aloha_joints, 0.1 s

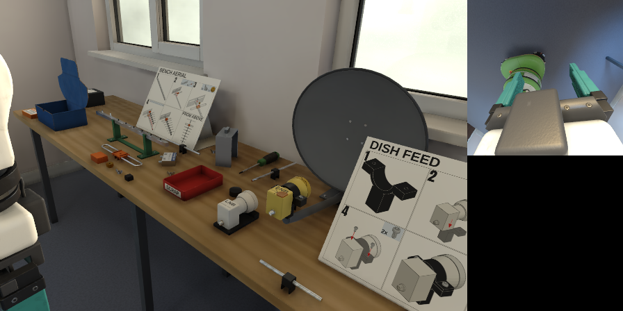R joints -40 -66 99 146 83 -114 4, 401 -338 252, 1 0 -100, -1 -100 0, 94. Torso joints 387. Base. Camera 337 -648 526, 73 56 -39, 61 -79 2
[-0.706, -1.156, 1.730, 2.543, 1.449, -1.992, 0.061, 1.00, 0.387, 0.000, 0.000, 0.000]

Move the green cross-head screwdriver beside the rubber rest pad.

[-0.706, -1.120, 1.727, 2.538, 1.422, -1.990, 0.090, 1.00, 0.388, 0.000, 0.000, 0.000]
